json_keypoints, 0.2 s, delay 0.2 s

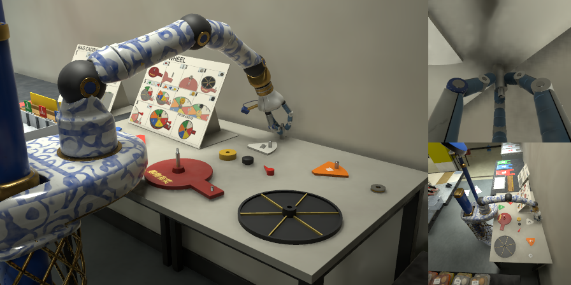R 763 -91 40, 35 -21 -91, 93 21 31, 17, tips 0 -15 146, 14 8 146, -15 9 146. Base. Camera -543 -998 576, 68 64 -35, 68 -73 -2
{"arm": {"points": [720.4, -65.9, 148.9, 745.7, -95.1, 33.8, 780.0, -87.1, 45.3], "thumb": [0.0, -15.3, 146.2], "index": [14.2, 8.3, 145.7], "middle": [-15.4, 9.0, 146.2]}, "base": [0.0, 0.0, 0.000]}

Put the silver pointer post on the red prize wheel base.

{"arm": {"points": [706.3, -72.0, 178.1, 739.9, -97.5, 65.2, 759.2, -92.0, 71.7], "thumb": [0.0, -6.4, 142.1], "index": [3.9, 2.5, 140.3], "middle": [-4.0, 2.6, 140.8]}, "base": [0.2, 0.1, 0.000]}
